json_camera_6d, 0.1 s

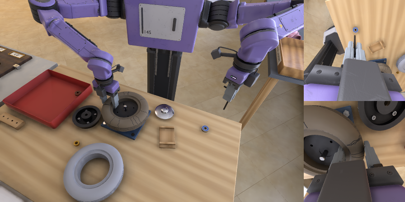R -184 6 751, -2 68 74, -91 -32 27, 47. L 264 -17 582, -2 68 73, -73 49 -47, 8. Base. Camera 637, 2 -68 -73
{"right": {"position": [-0.184, 0.006, 0.751], "rotation": [-0.415, 0.663, -0.623, -0.909, -0.318, 0.268], "gripper": 0.047}, "left": {"position": [0.264, -0.017, 0.582], "rotation": [0.680, 0.546, -0.489, -0.733, 0.491, -0.470], "gripper": 0.008}, "base": [0.000, 0.000, 0.000]}

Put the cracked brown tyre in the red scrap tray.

{"right": {"position": [-0.183, -0.005, 0.739], "rotation": [-0.417, 0.664, -0.621, -0.909, -0.317, 0.272], "gripper": 0.037}, "left": {"position": [0.264, -0.017, 0.582], "rotation": [0.680, 0.546, -0.489, -0.733, 0.491, -0.470], "gripper": 0.000}, "base": [0.000, 0.000, 0.000]}
